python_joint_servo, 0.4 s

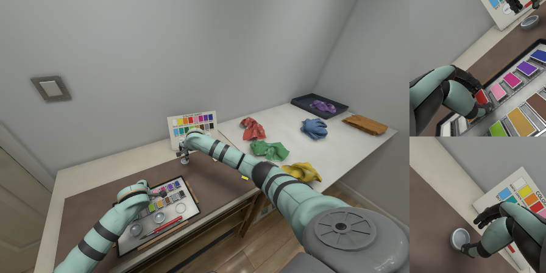R joints 46 37 -34 77 53 -75 55, 620 -240 74, 0 0 -100, 100 0 0, 43, tips 13 12 104, 18 67 105, 4 67 105. L joints 41 10 -47 89 28 -89 89, 511 -28 48, 8 -14 -99, -100 0 -9, 27, tips 13 -19 104, 18 -58 105, 3 -59 105. Torso joints 286. Base. Camera 114 -45 627, 67 -41 -62, -49 -87 4
right.servo_j([0.806, 0.650, -0.590, 1.340, 0.930, -1.307, 0.959])
right.gripper.move(0.043)
right.move_thumb(0.013, 0.012, 0.104)
right.move_index(0.018, 0.067, 0.105)
right.move_middle(0.004, 0.067, 0.105)
left.servo_j([0.721, 0.182, -0.822, 1.549, 0.489, -1.561, 1.558])
left.gripper.move(0.027)
left.move_thumb(0.013, -0.019, 0.104)
left.move_index(0.018, -0.058, 0.105)
left.move_middle(0.003, -0.059, 0.105)
torso.move(0.286)
base.move(0.000, 0.000, 0.000)

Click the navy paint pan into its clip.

right.servo_j([0.792, 0.617, -0.611, 1.278, 0.877, -1.236, 0.932])
right.gripper.move(0.053)
right.move_thumb(0.013, 0.006, 0.104)
right.move_index(0.018, 0.072, 0.105)
right.move_middle(0.004, 0.073, 0.105)
left.servo_j([0.720, 0.178, -0.826, 1.534, 0.507, -1.582, 1.537])
left.gripper.move(0.012)
left.move_thumb(0.013, -0.029, 0.102)
left.move_index(0.018, -0.053, 0.104)
left.move_middle(0.003, -0.055, 0.104)
